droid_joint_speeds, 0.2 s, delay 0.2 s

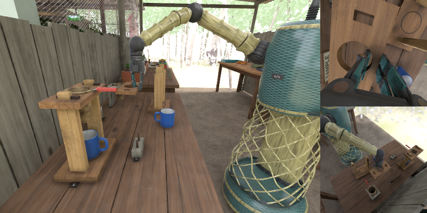R joints 125 30 26 76 136 61 135, 895 -367 951, 1 0 -100, -88 48 -1, 24. Torso joints 599. Base. Camera 1170 537 1187, -40 -84 -36, -91 42 2

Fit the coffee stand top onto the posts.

[0.40, 0.15, -0.09, 0.23, -0.02, 0.19, 0.06, 0.88, 0.000, 0.000, 0.000, 0.00]
